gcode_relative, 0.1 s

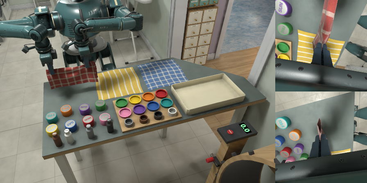R 433 -207 172, 0 -1 -100, -100 1 0, 2. L 431 -33 170, 0 0 -100, -100 1 0, 2. Base. Camera 1404 -50 822, -71 21 -67, 30 95 -2

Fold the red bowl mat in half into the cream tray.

T1 G91 G1 X0.9 Y9.1 Z2.0 A0.0 B0.0 C0.0 S0.0
T2 G91 G1 X0.6 Y9.7 Z2.2 A0.0 B0.0 C0.0 S2.2
